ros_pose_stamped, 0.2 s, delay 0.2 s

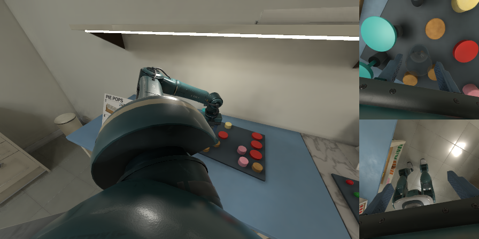R 327 -130 403, 0 0 -100, 0 -100 0, 110. L 334 534 81, 0 6 -100, 95 -32 -2, 66. Base. Head 75 39. Camera 51 83 571, 20 76 -62, 97 -25 0
right_pose: {position: {x: 0.3272, y: -0.1305, z: 0.4034}, orientation: {x: -1.000, y: 0.000, z: 0.000, w: 0.001}}
right_gripper: {position: 0.1100}
left_pose: {position: {x: 0.3345, y: 0.5335, z: 0.0814}, orientation: {x: -0.813, y: -0.581, z: -0.018, w: 0.026}}
left_gripper: {position: 0.0657}
base: {forward: 0.0000, left: 0.0000, turn_left: 0.000}
head: {pan: 1.316, tilt: 0.674}

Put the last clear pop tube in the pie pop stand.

right_pose: {position: {x: 0.3271, y: -0.1306, z: 0.4034}, orientation: {x: -1.000, y: 0.000, z: 0.000, w: 0.001}}
left_pose: {position: {x: 0.3345, y: 0.5337, z: 0.0725}, orientation: {x: -0.813, y: -0.581, z: -0.019, w: 0.025}}
base: {forward: 0.0001, left: 0.0001, turn_left: 0.000}
head: {pan: 1.314, tilt: 0.674}
